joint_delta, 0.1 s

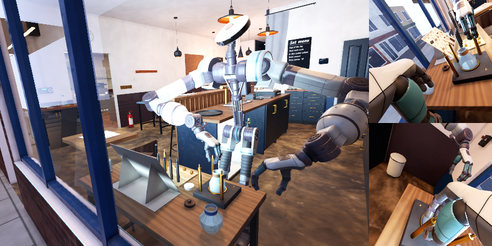R joints 75 37 -99 120 53 -41 10, 435 83 879, 2 4 -100, 16 99 4, 21, tips 21 37 153, 34 78 155, 9 79 155. L joints 31 74 -43 93 128 -44 -78, 569 431 892, 13 -23 -96, -47 84 -26, 68, tips 21 -14 153, 34 -102 155, 9 -102 154. Torso joints 554. Base. Camera 1310 658 1338, -73 -65 -22, -65 76 -6

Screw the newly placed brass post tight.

R568480442456711555254501t500500500i500500500m500501500 L500500500501500500500501t500500500i500500500 B500500500
